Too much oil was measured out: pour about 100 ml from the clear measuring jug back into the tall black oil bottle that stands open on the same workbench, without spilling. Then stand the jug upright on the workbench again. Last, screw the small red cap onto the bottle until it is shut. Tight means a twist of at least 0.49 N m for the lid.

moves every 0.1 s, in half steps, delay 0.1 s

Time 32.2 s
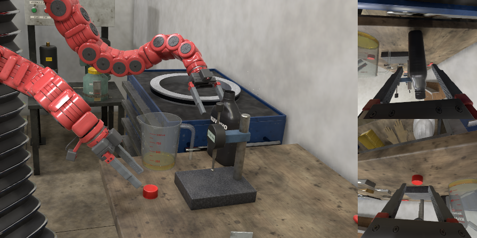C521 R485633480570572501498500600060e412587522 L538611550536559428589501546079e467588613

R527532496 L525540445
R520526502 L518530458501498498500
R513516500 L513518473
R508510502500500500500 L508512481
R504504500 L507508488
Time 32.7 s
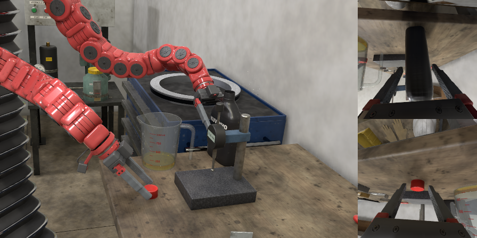C521 R491640480570572501498500600060e413590519 L543619540537559428589501546079e470588604

R503502499 L504506493
hold
L498500499
hold
R500498500500500500460 L497498501500500500460
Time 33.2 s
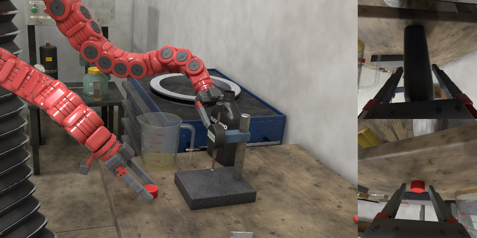C521 R492641480569572501498500600060e414591518 L544621538537559428589500546079e471588602

R500498500500500500460 L497498501500500500460
R498498499500500500460 L497496501500500500460
R497498501500500500460 L497496501500500500460
R497496501500500500460 L496498500500500500490
R497496501500500500490 L496498500500500500490
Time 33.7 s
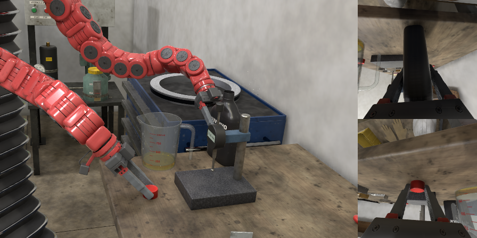C521 R492641480569572501498500600039e414591518 L544621538537559428589500546055e471588602

R497496501498500499490 L496498498500500500490
R497498501498500499490
hold
hold
hold
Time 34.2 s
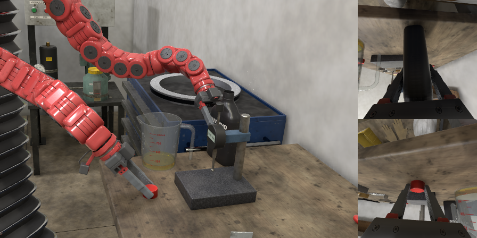C521 R492641480569572501498501600038e414591519 L544621538538559428588500547055e471588602

hold
R498476499
R500452500
R504424502
R510410507502498501500
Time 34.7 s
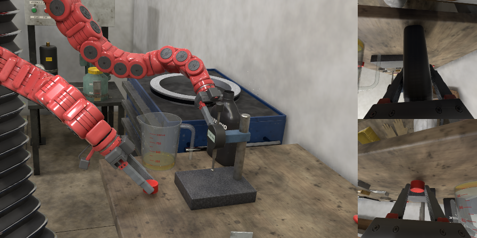C521 R492636480570572500498501600038e414589519 L544621538538559428588500547055e471588602

R527400517502494501500 L497498501
R544392528500492500500
R545388543500486500500
R535384553500480500500
R529390564500476500500
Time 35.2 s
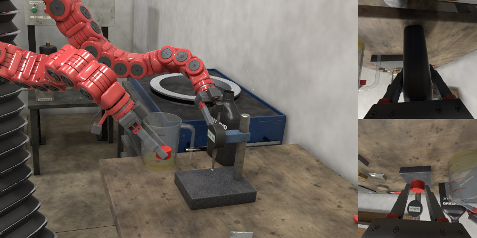C521 R500612486569572505492501600038e422577520 L544621538537559428589500546055e471588602

R533396574501472498500
R542410586501470498500e534450491 L496496498e501498498
R553422590501470498500e538458484 Le503498495
R564438596500470500500e541458479
R571446595500472500500e540458472
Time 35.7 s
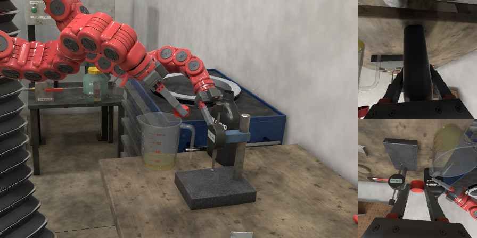C521 R510591504566572520470501595038e430563520 L544621538538559428588500547055e471588602

R576454596501474498500e542452461
R579462593501474498500e549452451
R582468592501476498500e561444451
R583472586504478497500e569440460
R574476577504482497500e563424472 L499496502
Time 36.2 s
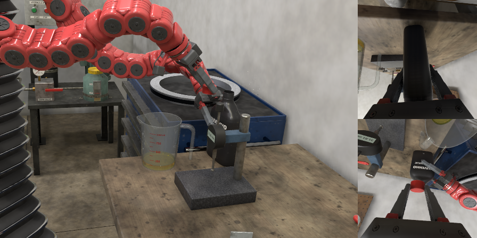C521 R530582527559573533450501587038e441551512 L544621538537559428589500547055e471589602

R563478564504486497500e559422488
R549484547501490498500e551428503
R538486534501492498500e544440510 L498496499
R524488520e527456508
Re513476500
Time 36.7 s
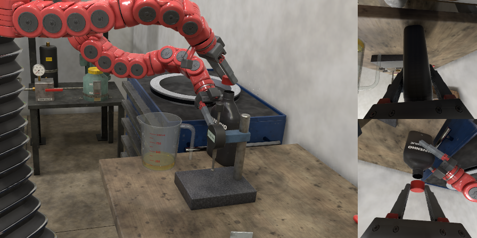C521 R544578540556572541441500581038e454535510 L544621538537559428589500546055e471588602

hold
hold
hold
hold
hold
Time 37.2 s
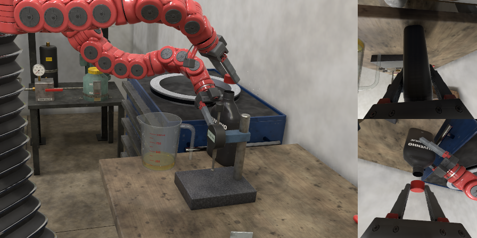C521 R544578540556572541441500581038e455532510 L544621538537559428589500546055e471589602

R494498499
hold
hold
hold
R494502499
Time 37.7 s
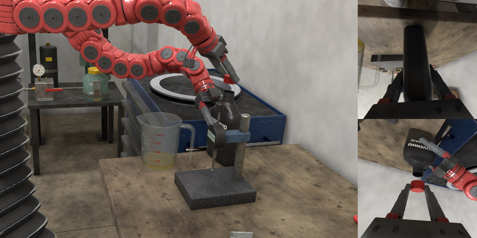C521 R544578540556572541441500581038e455532510 L544621538537559428589500546055e471589602

R494510499 L497496501
R495524497
R495536497
R495532497
R496518500
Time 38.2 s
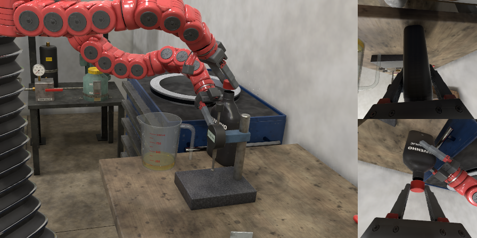C521 R544583540556572541441500581038e455535510 L544621538537559428589500546055e471589602

R496506500
R496502503
R495502502
R495502502
R494500499
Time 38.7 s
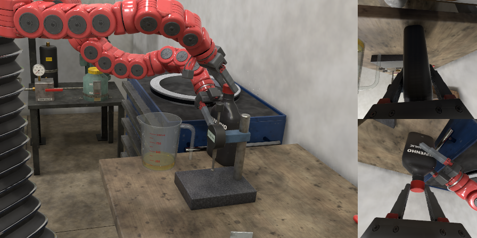C521 R544586540556572541441500581038e455537510 L544621538537559428589500546055e471589602

R495498497
R495498497
R496498498
hold
R497498501
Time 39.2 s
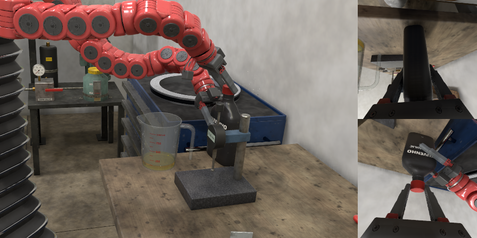C521 R544586540556572541441500581038e455538510 L544621538537559428589500546055e471589602

R497500501
R496504500
hold
hold
hold
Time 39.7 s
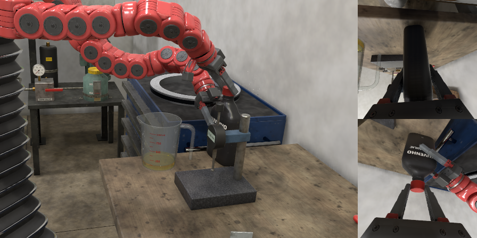C521 R544587540556572541441500581038e455538510 L544621538537559428589500546055e471589602

R496502500
R496506500
R496510500
R496508500
R496504500
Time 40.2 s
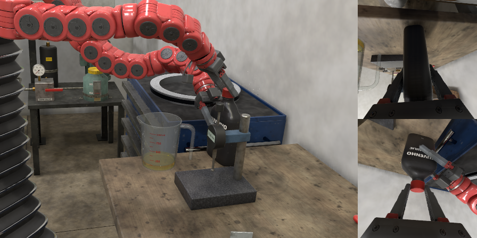C521 R544589540556572541441500581039e455539510 L544621538537559428589501546055e471589602

R494502499500502500500
R496504498500516500500
R496506498500534500500e478498515
R497504496500554500500 L498496499
R496506495498568499500e473456547 Le502496496
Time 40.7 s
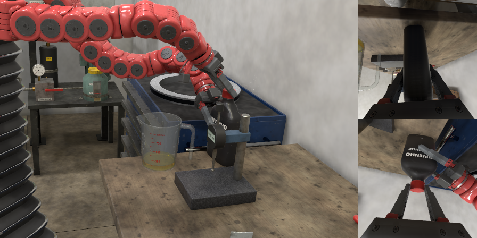C521 R544589540561572533453500588038e453540512 L544621538537559428589500546055e471589602

R494508494499574502500e484458567 Le503498495
R493508496499576502500e495484581 Le503498495
R496508495499576502500e511504593 Le507496492
R497506496499578502500e522518603 L500498500e506496494
R498506495500576500500 L500498500e505496503
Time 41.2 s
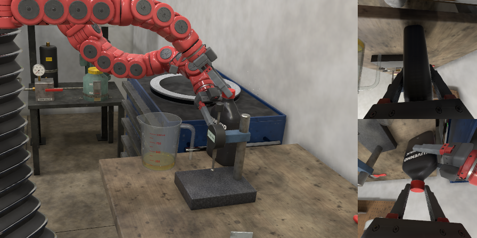C521 R544589539570571493510500600038e448533527 L544621538538558428589500547055e470589601

R497506494500576500500e543514614 Le504496505
R496502495500568500500
R496502495500556500516 L498498499
R495500497500534500500 L498498499
R493500496501516498500
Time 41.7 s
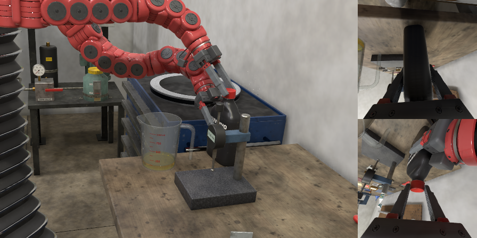C521 R544589539556572459558501581039e457535552 L544621538537558428589501546055e471588602

hold
R496498495501500498500 L497498496
R498502495500484500500e490520472
R502504496499466502500 L498498499
R504508497500452500500e473540424
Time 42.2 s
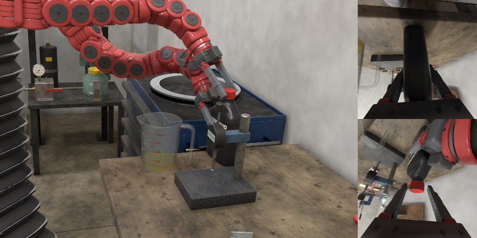C521 R544590538557572460557500582054e457536554 L544621538538558428589500546055e471588602

R504508497500448500500e472544430
R504508502502438501500e469556431
R502502505502420501500e474530402 L497498501
R500500509500404500500
R496498503501400498500e503472360
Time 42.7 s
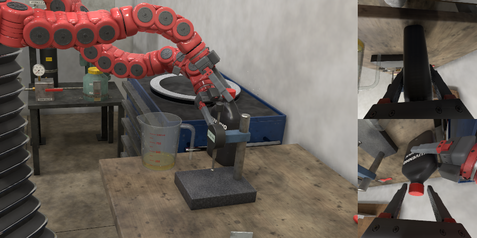C521 R546592539568573493510501600054e450546537 L544621538538558428589500546055e471589602

R491500500502402501500
R494494503503414499500 L497498501
R495490509504430497460
R494492511504456497460
R495490504501480498460
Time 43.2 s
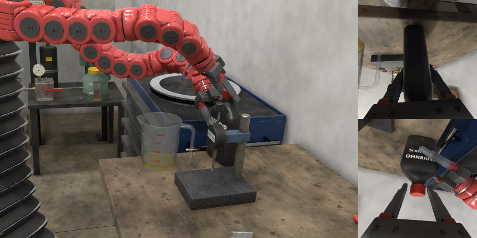C521 R546592540558572537445501584046e455542514 L544621538538558428589500546055e471589602

R496492500500494500460 L496498498
R496492500500500500500 L496498498
R495496497500514500500
R495498497500530500500
R497498494500550500500e471490525 L496498498
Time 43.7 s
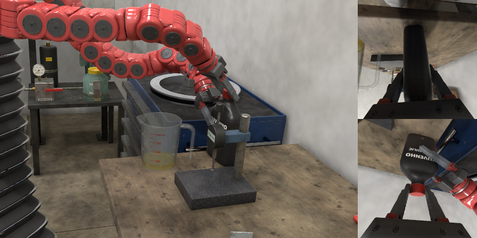C521 R546592540558572537445500584039e456541512 L544621538537558428589501547055e471588602

R498498492500562500500e476466535
R496500491500570500500e480468553 Le505496498
R496500491500574500500e490476569 L497498501e506498497
R495500493500576500500e503490583
R499498490501578498500e515504594 Le505496496
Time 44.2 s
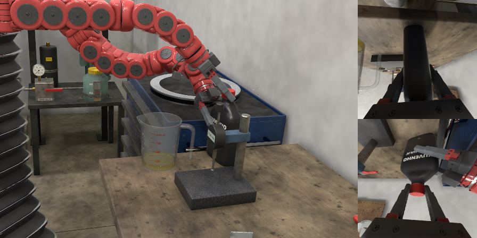C521 R546592540569572504494501600039e450536523 L544621538538558428589500546055e470589602

R498496492501578498500
R498498492501576498500 L500498500
R495496493499568497500
R494494494499554497500
R492492493499540497500
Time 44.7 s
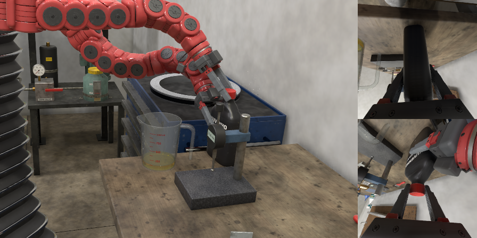C521 R546593538559573465550501587039e456538546 L544621538537558428589501546055e471588602

R493492496499524497500
R493492496 L496498498
hold
R495492497499500497500
hold
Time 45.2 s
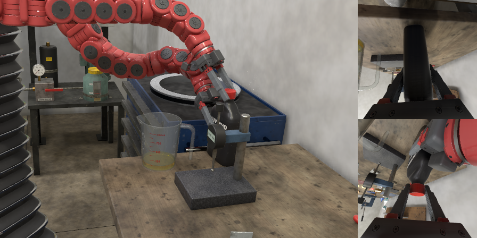C521 R546593537554573458561500579039e459535556 L544621538538558428589500546055e471589602

hold
R496492500 L497498501
R496492500499500497515
hold
hold
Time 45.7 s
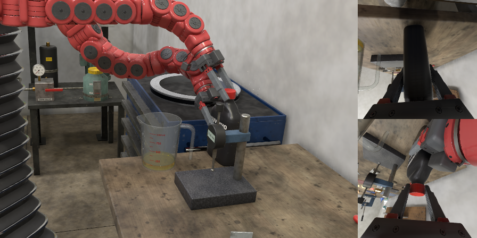C521 R546593537554572457561500579039e459536556 L544621538538558428589500546055e471589602

hold
hold
hold
R497498501500496500500e505482496
R497496501500484500500e499458468 Le508494498
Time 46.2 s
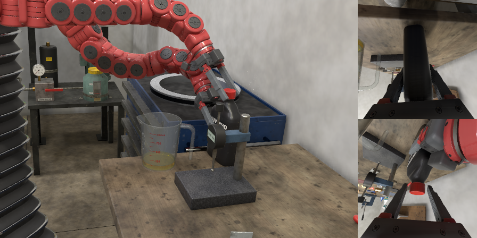C521 R546592538555572457561500579054e459536556 L544621538538558428589500547055e471589602

R496494498500472500500
R493500496500464500500e485460440
R493498496502462501500e484470441 L496498498
R493500501501460503500e484488441
R496498503502456501500e484492437
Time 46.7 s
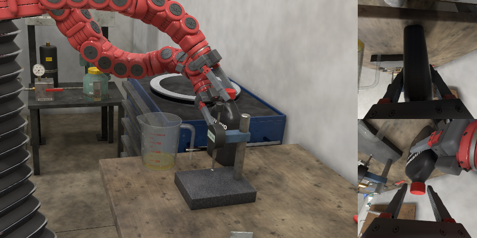C521 R546591538564571471541500591054e456527546 L544621538538558428589500546055e471589602

R497502505502444501500e483500422
R497502505502432501500e476526396
R497498505502422501500
R498492508503420499500
R498492508503418499500
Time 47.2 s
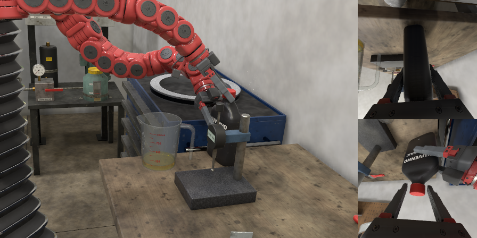C521 R546592539569573503494501600054e451529527 L544621538538558428589500547055e471588602

R494498506503422499500
R492502507503430499500 L497498501
R492498507501444498460
R494492506501466498460
R495492504501486498460
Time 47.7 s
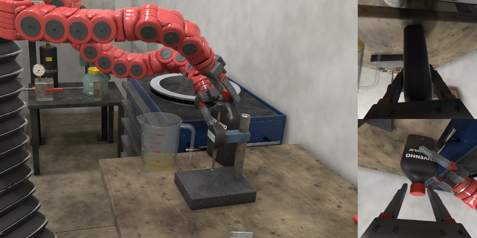C521 R546592540557572539444500583047e455541513 L544621538538558428588500547055e470589602

R496494500500498500460 L496498498
hold
L496498498
R496496500501506498500
R496498498500520500500
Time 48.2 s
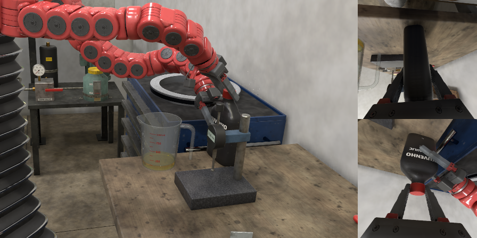C521 R546592540556572540441500581039e457540512 L544621538538558428588501547055e471588602

R496498495500538500500 L496498498
R498498495501556498500e472482526
R498500492501566498500e472470544
R496500491500572500500e484476559
R498500492500574500500e498482576 Le505500496
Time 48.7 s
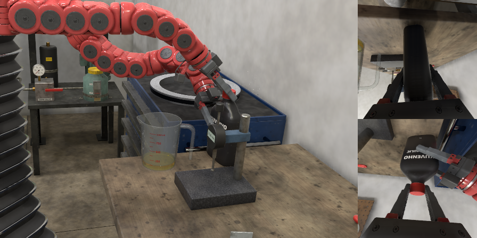C521 R546592540567572517475500597039e451537517 L544621538538558428588500547055e471588602

R498498492500576500500
R499498490501578498500 L500498500
R498496492501578498500
R496496491501574498500
R495496493499562497500 L497498501
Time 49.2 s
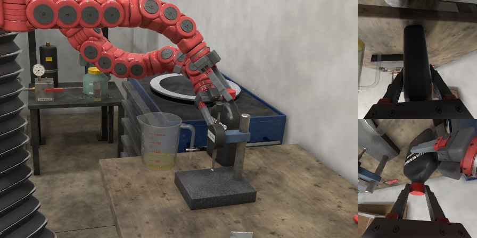C521 R546592538564573475535501594039e453536538 L544621538537558428589501546055e471589602

R495494493499550497515 L497498501
R494494494500534496500
R493494496
R493494496499508497500 L496498498
hold
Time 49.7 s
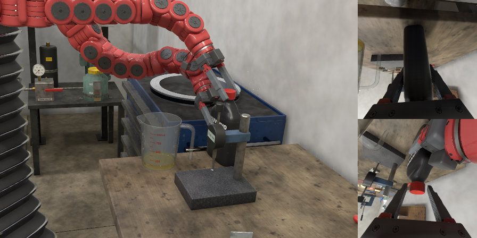C521 R546592537555572458561500579054e459536555 L544621538538558428589500546055e471589602

R496496503500492500500e503474486
R498496504501478498500e494458456 L497498501e505496496
R495498497500468500500e488456439 Le504496497
R494500494500462500500e480476432
R495502497501460503500e482496433
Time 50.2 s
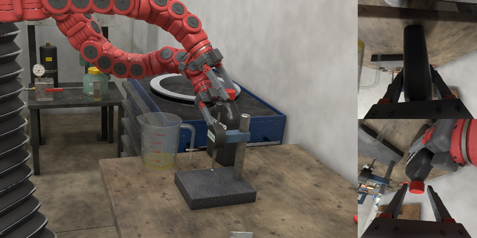C521 R546591538560571464550501586054e458530550 L544621538538558428589500546055e470589602

R496502503501452503500e477516421
R498502508501432503500e471530398
R496502507502416501500e470534379
R495498504503412499500e480538382
R497492505504416497500
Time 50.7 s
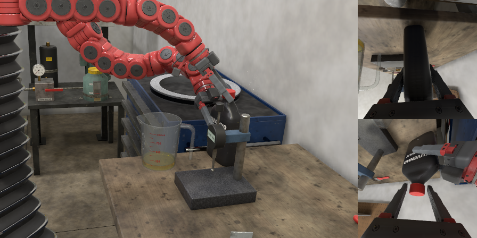C521 R546592539569573497503501600054e451532531 L544621538538558428589500546055e471589602

R497494510503426499500
R496496507503442499460 L499498502
R494498506501464498460
R496496503501484498460
R495498502500494500460
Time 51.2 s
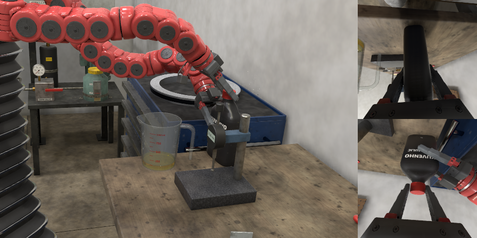C521 R546592540563572528459501591039e452541515 L544621538537558428589500546055e471588602

R496498500500500500500 L498498499
R496500498500512500500
R497500496500526500500
R498500495500538500500
R498500495500544500500
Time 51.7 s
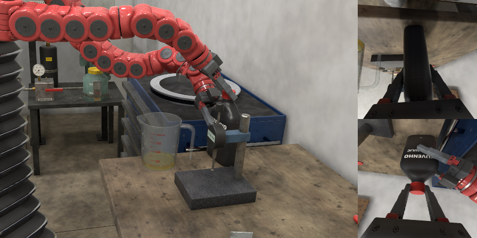C521 R546592540566572522467501594038e451541517 L544621538538558428589500546055e471588602

R497500494502546501500
R498500495502546501500e504472543
R497500494500542500500
R497500494500540500500
R498498495500534500500 L497498501
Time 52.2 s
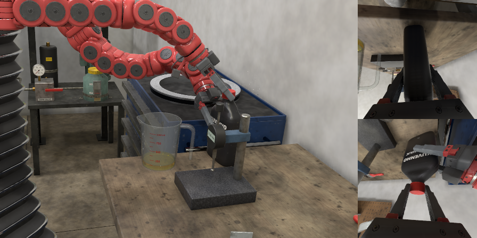C521 R546592539570572498502501600038e450535526 L544621538538558428589500546055e471589602

R497498496501530498500
R497498496501524498500
R496498495501518498500
L498498499
hold
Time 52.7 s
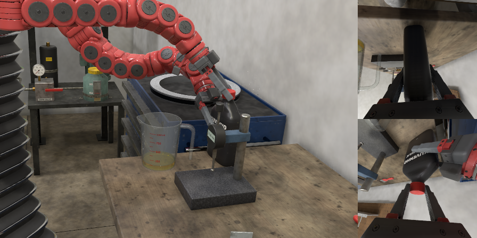C521 R546592539568572485521501598038e451535534 L544621538537558428589500546055e471589602

R497498496500504500500
hold
hold
R497498496500512500500
R496498495501522498500
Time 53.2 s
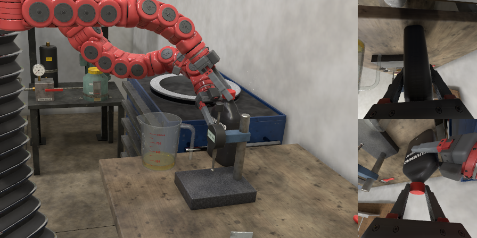C521 R546592539568572485522501598038e452535534 L544621538537558428589500545055e471589602

R496498495501530498500
R496498495501534498500 L497498501
R496498495501532498500
R496498495501526498500
hold
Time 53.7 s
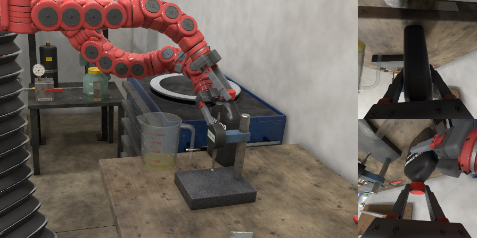C521 R546592538563572472540501592038e454537542 L544621538536558427589500545055e471589602

R496498495501510498500
hold
hold
R497498496501506498524
hold
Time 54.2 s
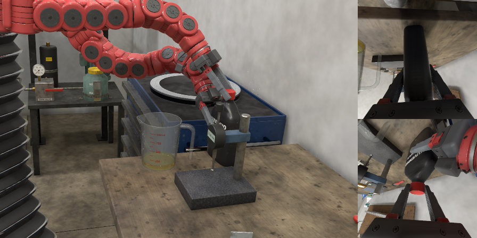C521 R546592538563572470543501590038e454538544 L544621538536558427590500544055e472588602

hold
hold
R494494503 L496498498500500500525
R485482508
R471466512 L497496501
